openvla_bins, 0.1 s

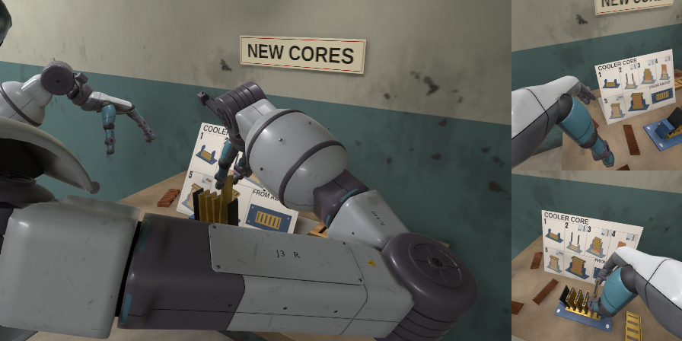R -65 24 972, -42 78 46, 59 -14 79, 20, tips 21 30 153, 23 85 154, 9 56 78. L -364 -84 1164, 36 93 12, -58 32 -75, 119, tips 21 14 152, 30 -130 154, 6 -130 154. Base. Camera 612, -1 -93 -38

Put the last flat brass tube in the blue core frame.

128 129 128 128 128 128 10 128 128 128 128 128 128 128 128 128 128 128 128 128 128 128 255 128 128 128 128 128 128 128 128 128 128 128 128
